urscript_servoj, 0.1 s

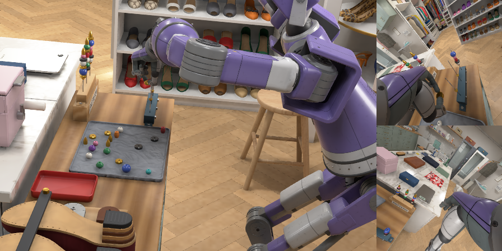R joints 151 57 -68 86 -96 104 -153, 517 -324 421, 0 0 -100, 100 0 0, 96, tips 15 -12 123, 21 106 124, 4 106 125, -13 107 122. L joints 137 32 -102 108 82 -48 31, 514 -29 142, 1 -2 -100, -62 78 -2, 6, tips 18 -31 107, 18 -60 108, 6 -45 64, -10 -42 57. Torso joints 340. Base. Camera 343 1640 879, 2 -89 -46, -99 -7 9
servoj([2.6335, 1.0033, -1.1896, 1.5081, -1.6709, 1.8183, -2.6652]) # right
rq_move(0) # right
set_thumb([0.015, -0.012, 0.123]) # right
set_index([0.021, 0.106, 0.124]) # right
set_middle([0.004, 0.106, 0.125]) # right
set_ring([-0.013, 0.107, 0.122]) # right
servoj([2.3995, 0.5557, -1.7880, 1.8907, 1.4271, -0.8292, 0.5485]) # left
rq_move(239) # left
set_thumb([0.018, -0.031, 0.107]) # left
set_index([0.018, -0.060, 0.108]) # left
set_middle([0.006, -0.045, 0.064]) # left
set_ring([-0.010, -0.042, 0.057]) # left
set_torso([0.340])
set_base([0.000, 0.000, 0.0000])

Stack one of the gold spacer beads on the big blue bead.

servoj([2.6311, 1.0059, -1.1896, 1.5107, -1.6702, 1.8164, -2.6647]) # right
servoj([2.4383, 0.4002, -1.7540, 1.7654, 1.4543, -0.8835, 0.6334]) # left
rq_move(255) # left
set_thumb([0.018, -0.034, 0.105]) # left
set_index([0.019, -0.056, 0.107]) # left
set_ring([-0.010, -0.041, 0.058]) # left
